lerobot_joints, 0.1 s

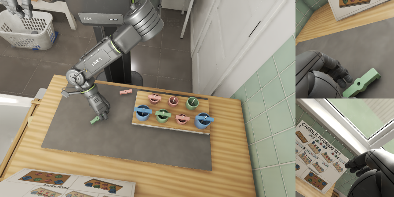R joints 162 5 -126 72 123 -81 62, 492 -26 508, 10 -5 -99, 97 -23 11, 81, tips 13 -10 103, 18 89 104, 3 90 105, -11 90 102, -24 88 86. L joints 107 -2 -129 90 78 -75 134, 527 5 33, 0 0 -100, -76 -65 0, 23, tips 13 -21 105, 20 -57 106, 6 -57 105, -8 -33 55, -17 -33 50. Torso joints 705. Base. Camera 822 157 713, -48 7 -87, 3 100 6
{"right_j1.pos": 161.7, "right_j2.pos": 4.8, "right_j3.pos": -125.5, "right_j4.pos": 71.5, "right_j5.pos": 123.0, "right_j6.pos": -81.2, "right_j7.pos": 61.6, "right_grip.pos": 100, "right_thumb_x.pos": 12.6, "right_thumb_y.pos": -10.3, "right_thumb_z.pos": 103.3, "right_index_x.pos": 17.7, "right_index_y.pos": 89.0, "right_index_z.pos": 104.3, "right_middle_x.pos": 3.3, "right_middle_y.pos": 89.5, "right_middle_z.pos": 105.3, "right_ring_x.pos": -10.5, "right_ring_y.pos": 89.9, "right_ring_z.pos": 102.2, "right_little_x.pos": -23.7, "right_little_y.pos": 87.9, "right_little_z.pos": 85.7, "left_j1.pos": 107.4, "left_j2.pos": -1.5, "left_j3.pos": -128.9, "left_j4.pos": 90.5, "left_j5.pos": 78.3, "left_j6.pos": -75.4, "left_j7.pos": 134.0, "left_grip.pos": 28, "left_thumb_x.pos": 12.8, "left_thumb_y.pos": -21.4, "left_thumb_z.pos": 105.1, "left_index_x.pos": 20.1, "left_index_y.pos": -56.7, "left_index_z.pos": 105.8, "left_middle_x.pos": 5.6, "left_middle_y.pos": -56.7, "left_middle_z.pos": 105.4, "left_ring_x.pos": -8.1, "left_ring_y.pos": -33.3, "left_ring_z.pos": 55.2, "left_little_x.pos": -17.5, "left_little_y.pos": -33.2, "left_little_z.pos": 49.5, "t1.pos": 704.8, "forward.pos": 0.0, "left.pos": 0.0, "turn_left.pos": 0.0}

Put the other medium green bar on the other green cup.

{"right_j1.pos": 161.7, "right_j2.pos": 4.9, "right_j3.pos": -125.5, "right_j4.pos": 71.6, "right_j5.pos": 123.0, "right_j6.pos": -81.1, "right_j7.pos": 61.6, "right_grip.pos": 100, "right_thumb_x.pos": 12.5, "right_thumb_y.pos": -10.3, "right_thumb_z.pos": 103.3, "right_index_x.pos": 17.8, "right_index_y.pos": 89.0, "right_index_z.pos": 104.3, "right_middle_x.pos": 3.3, "right_middle_y.pos": 89.5, "right_middle_z.pos": 105.3, "right_ring_x.pos": -10.6, "right_ring_y.pos": 89.9, "right_ring_z.pos": 102.2, "right_little_x.pos": -23.7, "right_little_y.pos": 87.8, "right_little_z.pos": 85.8, "left_j1.pos": 106.4, "left_j2.pos": -1.2, "left_j3.pos": -128.2, "left_j4.pos": 90.3, "left_j5.pos": 77.2, "left_j6.pos": -76.1, "left_j7.pos": 134.0, "left_grip.pos": 28, "left_thumb_x.pos": 12.1, "left_thumb_y.pos": -21.2, "left_thumb_z.pos": 105.1, "left_index_x.pos": 20.1, "left_index_y.pos": -56.8, "left_index_z.pos": 105.8, "left_middle_x.pos": 5.6, "left_middle_y.pos": -56.7, "left_middle_z.pos": 105.3, "left_ring_x.pos": -8.1, "left_ring_y.pos": -33.3, "left_ring_z.pos": 55.2, "left_little_x.pos": -18.1, "left_little_y.pos": -33.2, "left_little_z.pos": 49.2, "t1.pos": 705.1, "forward.pos": 0.0, "left.pos": 0.2, "turn_left.pos": 0.0}
